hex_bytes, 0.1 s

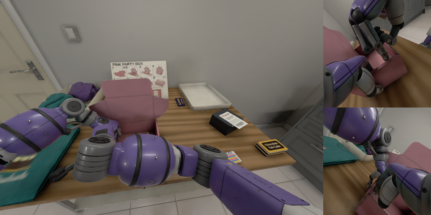R -219 366 262, -14 95 29, -38 -32 87, 0, tips 21 44 80, 17 48 125, 6 43 74, -10 40 66. L -230 433 327, 0 100 1, -99 0 -16, 7, tips 15 -27 124, 18 -49 125, 6 -49 126, -12 -50 122. Base. Camera 462, 0 58 81, 100 0 0

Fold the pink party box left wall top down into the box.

800800800800800800FFF8008008008067E77FA800800800800800800801808803800800800E8A7FE80E7FA7F97DD8077FF7F27FB8007F3800800800800
